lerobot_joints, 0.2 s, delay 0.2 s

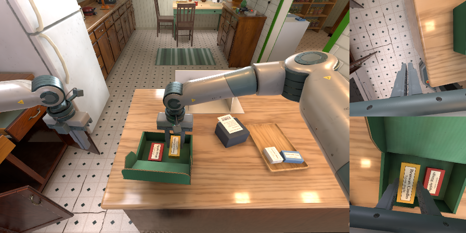R joints 93 11 -108 101 -90 72 -90, 537 33 98, 0 0 -100, 1 100 0, 45. L joints 100 69 -110 123 -93 79 52, 480 384 142, 0 0 -100, -3 -100 0, 4. Torso joints 846. Base. Camera 137 9 660, 71 5 -70, 7 -100 0
{"right_j1.pos": 93.1, "right_j2.pos": 10.9, "right_j3.pos": -107.8, "right_j4.pos": 100.7, "right_j5.pos": -90.3, "right_j6.pos": 72.4, "right_j7.pos": -89.8, "right_grip.pos": 35, "left_j1.pos": 99.9, "left_j2.pos": 68.7, "left_j3.pos": -109.8, "left_j4.pos": 122.9, "left_j5.pos": -93.1, "left_j6.pos": 79.2, "left_j7.pos": 52.3, "left_grip.pos": 3, "t1.pos": 845.9, "forward.pos": 0.0, "left.pos": 0.0, "turn_left.pos": 0.0}

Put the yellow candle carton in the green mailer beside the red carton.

{"right_j1.pos": 87.4, "right_j2.pos": 9.8, "right_j3.pos": -111.1, "right_j4.pos": 97.9, "right_j5.pos": -96.3, "right_j6.pos": 69.0, "right_j7.pos": -89.0, "right_grip.pos": 33, "left_j1.pos": 99.9, "left_j2.pos": 68.8, "left_j3.pos": -109.8, "left_j4.pos": 123.0, "left_j5.pos": -93.2, "left_j6.pos": 79.2, "left_j7.pos": 52.3, "left_grip.pos": 5, "t1.pos": 846.0, "forward.pos": 0.0, "left.pos": 0.0, "turn_left.pos": 0.0}
